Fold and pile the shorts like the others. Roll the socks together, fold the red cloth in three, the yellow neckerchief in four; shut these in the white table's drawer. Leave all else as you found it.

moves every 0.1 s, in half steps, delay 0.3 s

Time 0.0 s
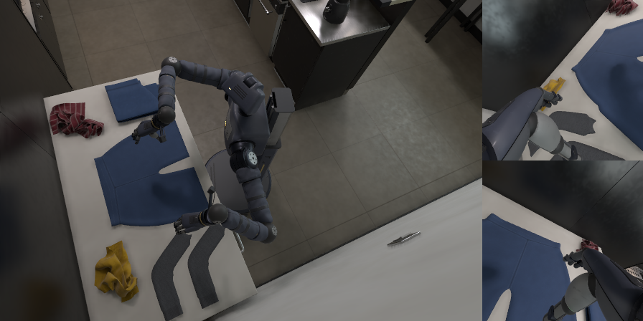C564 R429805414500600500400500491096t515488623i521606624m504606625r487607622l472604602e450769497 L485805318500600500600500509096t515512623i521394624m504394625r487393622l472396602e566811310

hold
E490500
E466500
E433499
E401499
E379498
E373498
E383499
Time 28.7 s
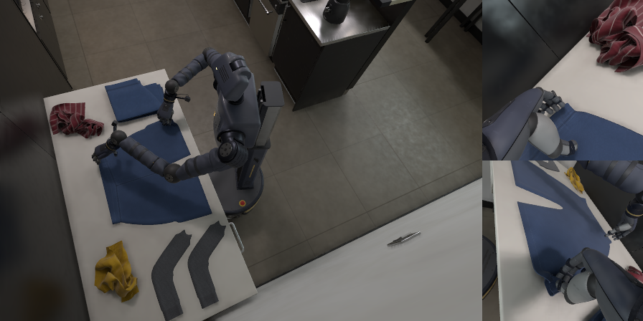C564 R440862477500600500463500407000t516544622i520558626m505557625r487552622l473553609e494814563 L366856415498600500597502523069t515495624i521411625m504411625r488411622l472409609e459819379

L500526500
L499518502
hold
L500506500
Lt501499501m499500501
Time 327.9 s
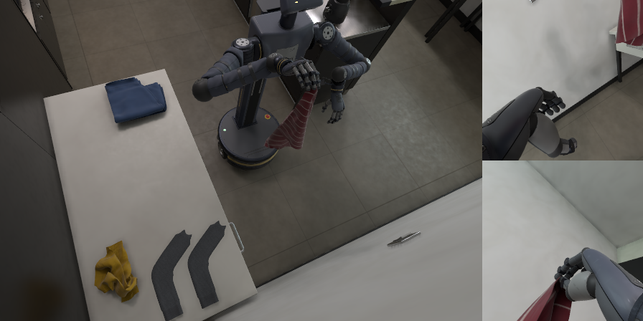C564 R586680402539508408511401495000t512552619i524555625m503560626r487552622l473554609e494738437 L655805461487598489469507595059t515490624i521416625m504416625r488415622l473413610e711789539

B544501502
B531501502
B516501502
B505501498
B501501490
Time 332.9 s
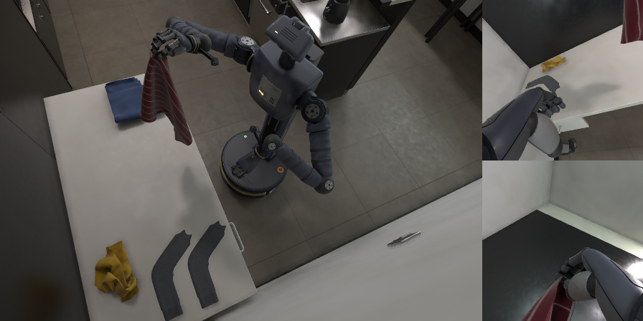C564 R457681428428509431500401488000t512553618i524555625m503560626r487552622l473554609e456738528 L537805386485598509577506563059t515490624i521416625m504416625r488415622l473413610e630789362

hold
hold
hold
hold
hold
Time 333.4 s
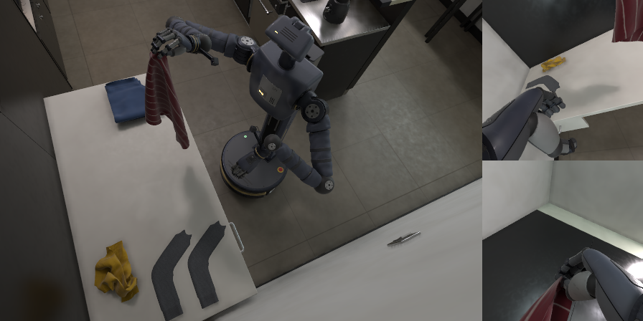C564 R457681428428509431500401488000t512553618i524555625m503560626r487552622l473554609e456738528 L537805386485598509577506563059t515490624i521416625m504416625r488415622l473413610e630789362

hold
hold
hold
hold
hold
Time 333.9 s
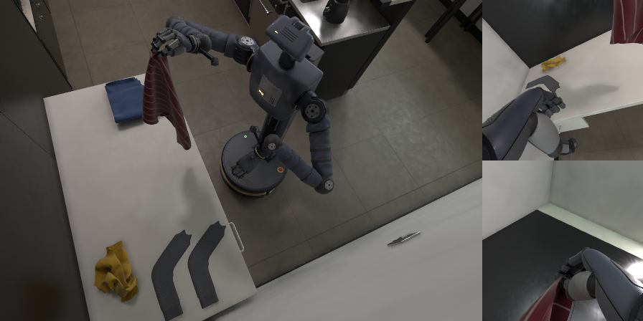C564 R457681428428509431500401488000t512553618i524555625m503560626r487552622l473554609e456738528 L537805386485598509577506563059t515490624i521416625m504416625r488415622l473413610e630789362

hold
hold
hold
hold
hold
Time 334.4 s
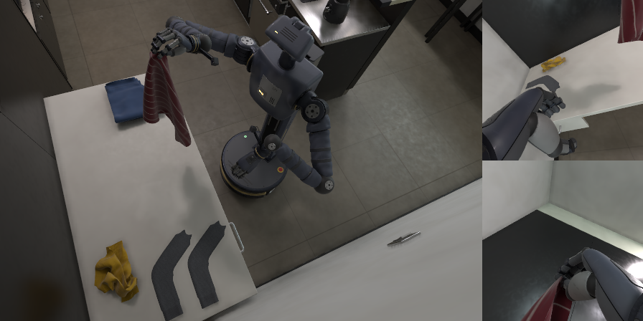C564 R457681428428509431500401488000t512553618i524555625m503560626r487552622l473554609e456738528 L537805386485598509577506563059t515490624i521416625m504416625r488415622l473413610e630789362

hold
hold
hold
hold
hold
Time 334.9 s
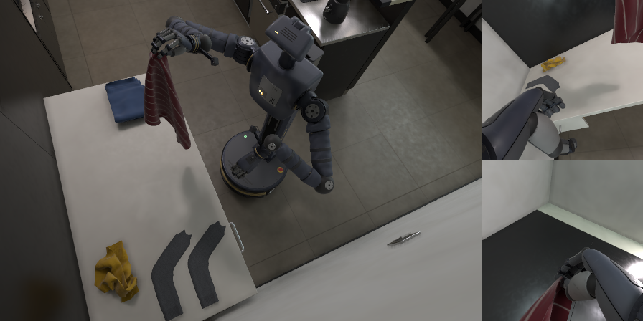C564 R457681428428509431500401488000t512553618i524555625m503560626r487552622l473554609e456738528 L537805386485598509577506563059t515490624i521416625m504416625r488415622l473413610e630789362

hold
hold
hold
hold
hold
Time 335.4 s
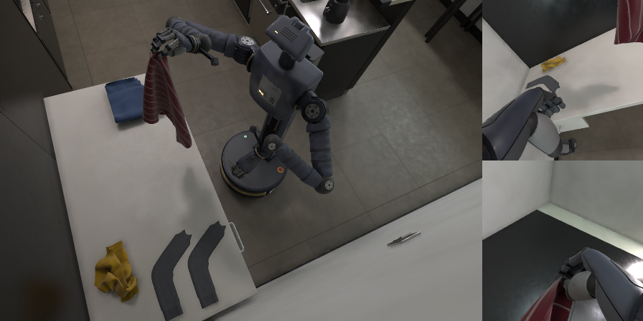C564 R457681428428509431500401488000t512553618i524555625m503560626r487552622l473554609e456738528 L537805386485598509577506563059t515490624i521416625m504416625r488415622l473413610e630789362

hold
hold
hold
hold
hold
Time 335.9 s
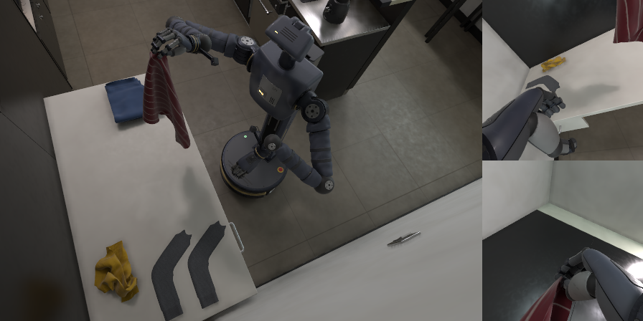C564 R457681428428509431500401488000t512553618i524555625m503560626r487552622l473554609e456738528 L537805386485598509577506563059t515490624i521416625m504416625r488415622l473413610e630789362

hold
hold
hold
hold
hold
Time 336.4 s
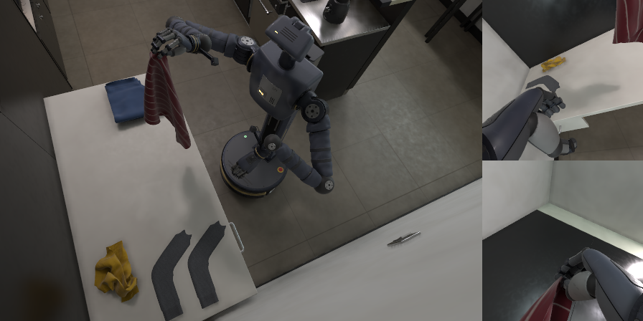C564 R457681428428509431500401488000t512553618i524555625m503560626r487552622l473554609e456738528 L537805386485598509577506563059t515490624i521416625m504416625r488415622l473413610e630789362

hold
hold
hold
hold
hold
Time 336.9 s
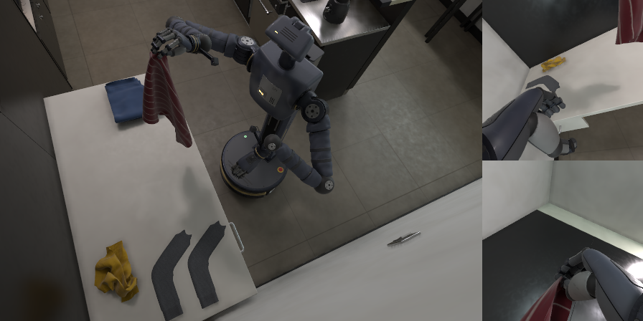C564 R457681428428509431500401488000t512553618i524555625m503560626r487552622l473554609e456738528 L537805386485598509577506563059t515490624i521416625m504416625r488415622l473413610e630789362

hold
hold
hold
hold
hold
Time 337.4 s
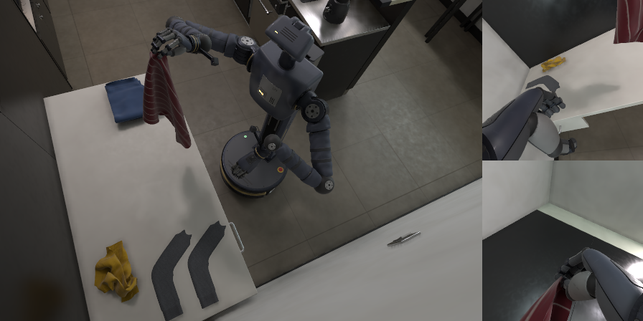C564 R457681428428509431500401488000t512553618i524555625m503560626r487552622l473554609e456738528 L537805386485598509577506563059t515490624i521416625m504416625r488415622l473413610e630789362

R489500500 L499500499
R475500500 L499500496
R458502501499500499500 L497500494
R445504499497500497500 L497500492
R431506500 L497498489
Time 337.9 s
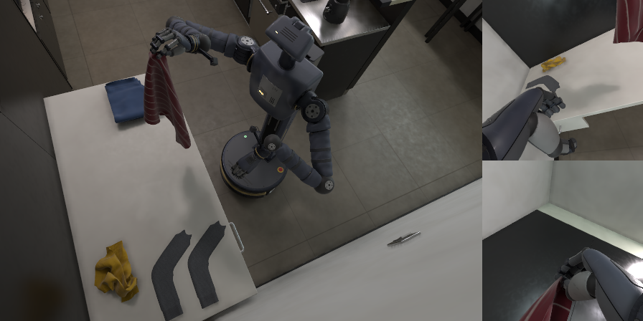C564 R455681428428509431500401488000t512553618i524555625m503560626r487552622l473554609e456738528 L537805385485598509577506563059t515490624i521416625m504416625r488415622l473413610e630789362

R421508498497500497500 L497498486
R418512498 L496500485
R418516498496500499500e502516513 L495500482
R421518498496500499500 L495500482
R421518498497502497500 L498500482
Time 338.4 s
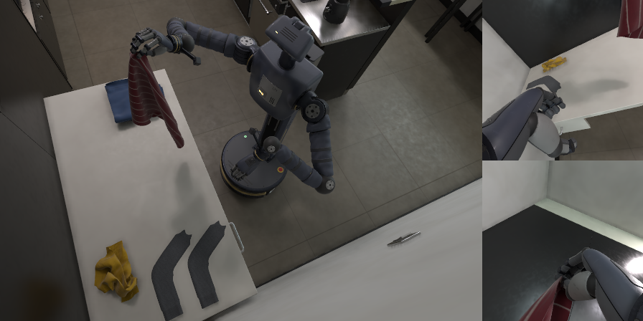C564 R436683428429509431497401490000t512553618i524555625m503560626r487552622l473554609e456744532 L536805382485599509577506563059t515490624i521416625m504416625r488415622l473413610e631788361

R421520498497502497500 L498500482
R424522498497500497500 L498500482
R424524498496500496500 L498500479
R424524498 L498498479
R422528497496500499500 L500498477
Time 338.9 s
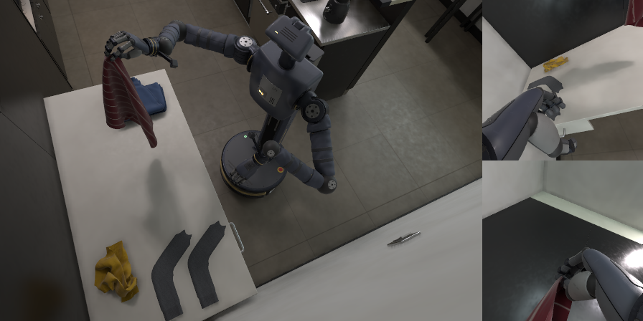C564 R417688427428509431495400492000t512553618i524555625m503560626r487552622l473554609e456747533 L535805377485598509577506563059t515490624i521416625m504416625r488415622l473413610e632787361

R417530497494502497500e495522473 L500500475
R411536497496502496500e497528469 L500500472
R411540497494500497500e498540459 L501500470
R417546497494500497500e498546448 L501500470
R424548496496502496500e503552442 L501500470
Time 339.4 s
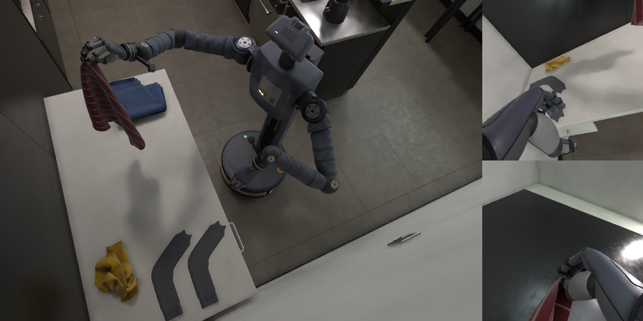C564 R392696427428508431492400496000t512553618i524555625m503560626r487552622l473554609e455755526 L534805370485599509577506563059t515490624i521416625m504416625r488415622l473413610e635785361

R438550495497502497500 L502500472
R453552497497502497500 L502500475
R475556500497502494500 L502500477
R493556502498500493500 L503498480
R509558503500500494500 L503498483
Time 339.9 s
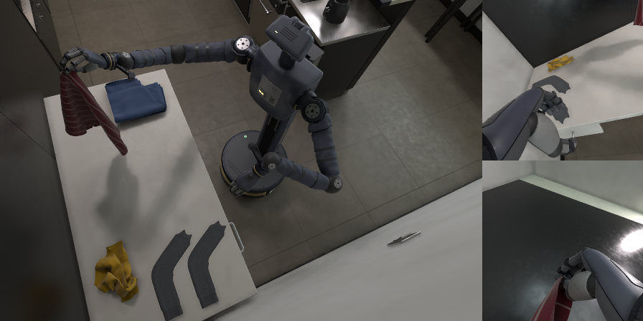C564 R375708426429508430489401499000t512553618i524555625m503560626r487552622l473554609e455766514 L535805363485599509577506563059t515490624i521416625m504416625r488415622l473413610e637783361

R520562500501502493500 L501500484
R528568497504502490500e506520545 L501500484
R535570495505500489500e507514554 L501500484
R541574498505500489500e509516554 L503500486
R545576499505502489500 L503500486
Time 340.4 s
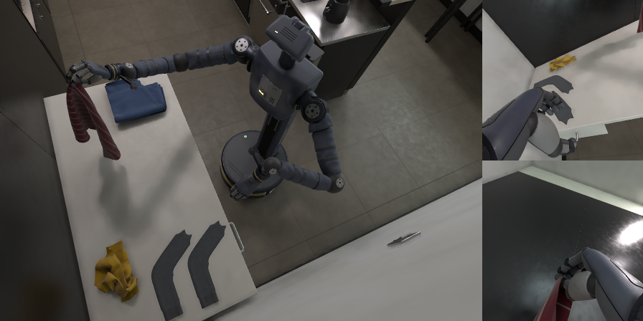C564 R375725426429513431483401499000t512553618i524555625m503560626r487552622l473554609e459778512 L535805358485598509577506563059t515490624i521416625m504416625r488415622l473413610e639782361

R548576496507502487500 L501500487
R549576495508500486500 L501498490
R551576496507500487500 L501498493
R547570498507500487500e512512531 L501500493
R530542498e505502518
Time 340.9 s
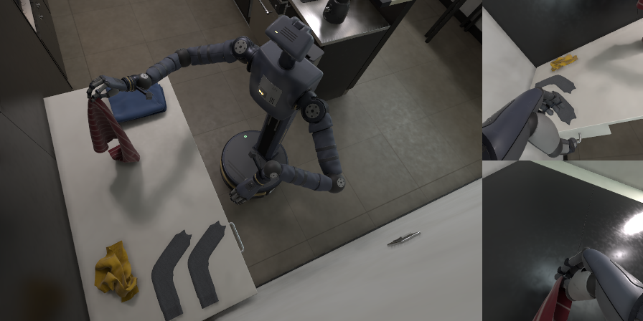C564 R387745425430524433472404494000t512553618i524555625m503560626r487552622l473554609e461782525 L535805355485598509577506563059t515490624i521416625m504416625r488415622l473413610e639782360

hold
R501502499
hold
hold
hold
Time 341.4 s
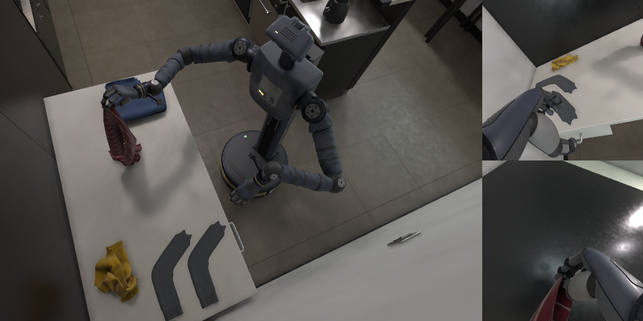C564 R395757424432532434466407491000t512553618i524555625m503560626r487552622l473554609e463785531 L535805353485598509577506563059t515490624i521416625m504416625r488415622l473413610e640781360

L501498501
L501498501
hold
hold
hold
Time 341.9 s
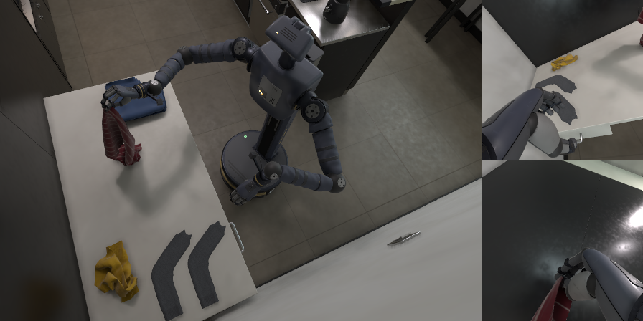C564 R395757424432532434466407490000t512553618i524555625m503560626r487552622l473554609e463785531 L535805354485598509577506563059t515490624i521416625m504416625r488415622l473413610e640781360

R518526498504500496500
R538554498507502490500
R548568499507502487500
R548566499505502489500
R549564498508502489500e512512514
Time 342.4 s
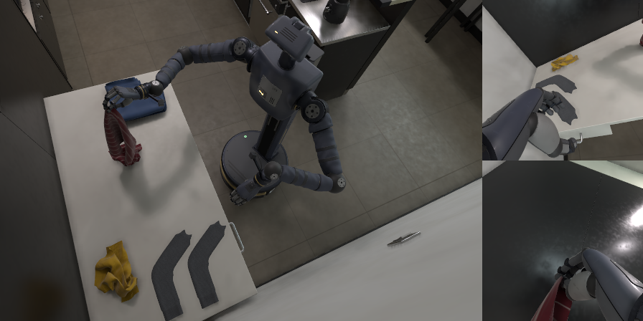C564 R399763424433536435463408488000t512554618i524555625m503560626r487552622l473554609e464786533 L535805354485599509577506563059t515490624i521416625m504416625r488415622l473413610e640781360

R551562496508500489500e509508511
R549560498508500489500
R552564498508502486500
R552562498508502486500
R555560498508502489500
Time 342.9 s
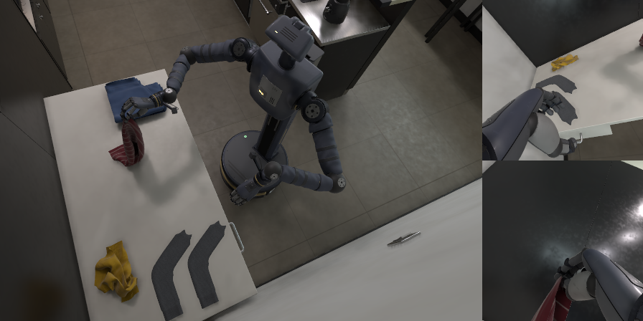C564 R412780424437547439453413483000t512554618i524555625m503560626r487552622l473554609e468790537 L536805354485599509577506563059t515490624i521416625m504416625r488415622l473413610e640781360

R555560498508502489500
R555560498510502487500e510516498
R555558498510502487500
R555558498510500487500
R558560498510500487500
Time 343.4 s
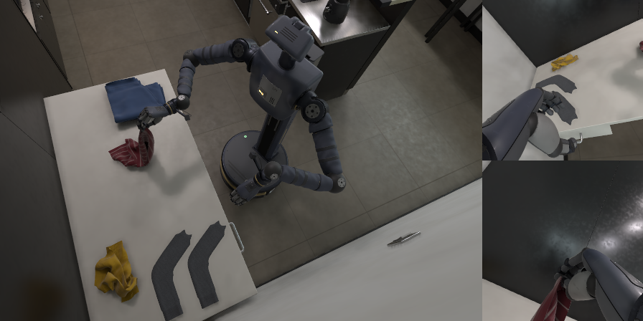C564 R425795423441557443444420478000t512554618i524555625m503560626r487552622l473554609e471795537 L536805354485598509577506563059t515490624i521416625m504416625r488415622l473413610e640781360

R558558498511502489500
R558556498511502489500
R555556498510500487500e515522490
R555558498510500487500e515520490
R557558499511500489500e520524488
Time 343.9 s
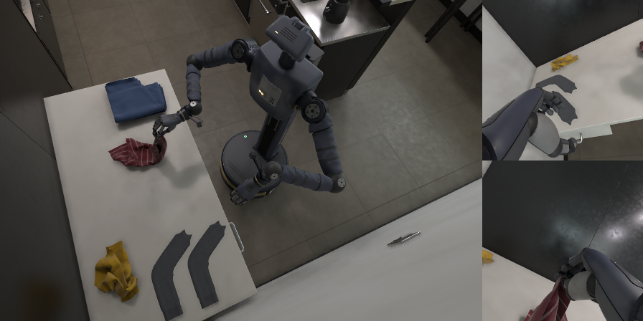C564 R441811423447569450435429472000t512554618i524555625m503560626r487552622l473554609e475801535 L536805354485599509577506563059t515490624i521416625m504416625r488415622l473413610e640781360

R558556498511500489500e522528485
R559554499511500489500e522528485
R561552498511500489500e524526484
R561554498511500489500e527526484
R561554498511500489500e527526484
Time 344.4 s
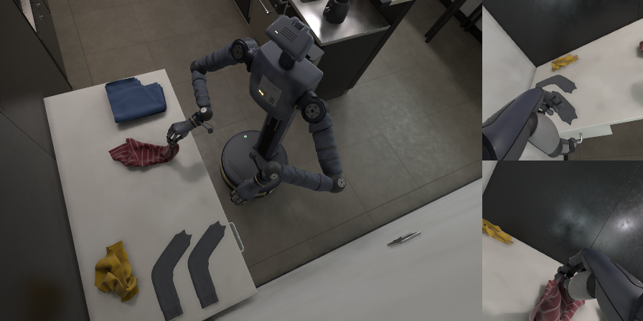C564 R458828423456579458427441465000t512554618i524555625m503560626r487552622l473554609e481809532 L536805354485599509577506563059t515490624i521416625m504416625r488415622l473413610e640781360

R561554498511500489500
R559552496511500489500
R559554496513500487500
R561554498513500487500
R558554498513500487500
